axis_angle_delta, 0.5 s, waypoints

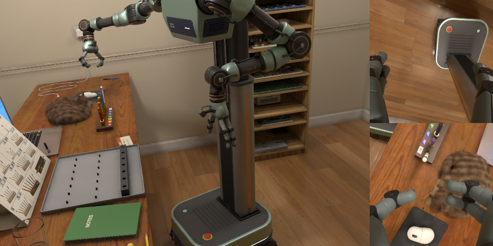R 363 -663 984, 13 44 -89, 96 17 23, 41, tips 0 -30 129, 12 28 131, -12 28 131. L 130 259 841, 0 0 -100, 0 -100 0, 126, tips 0 75 145, 12 -74 147, -12 -74 147. Base. Camera 750 1278 1429, -39 -83 -40, -88 46 -9

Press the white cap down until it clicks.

done
